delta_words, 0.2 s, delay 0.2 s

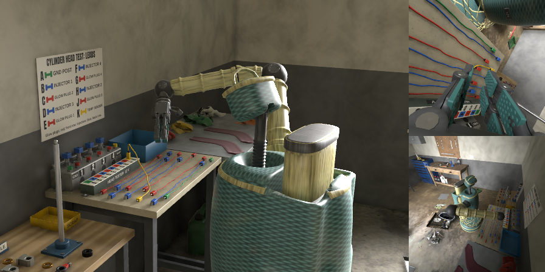R -169 586 2030, -1 75 -66, -10 -66 -75, 23. Base. Camera 1561, 1 27 96, 100 -2 0

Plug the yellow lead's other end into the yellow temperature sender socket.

R left 15 down 4 near 73 tipnear 11 cw 17 tipright 15 B500500500
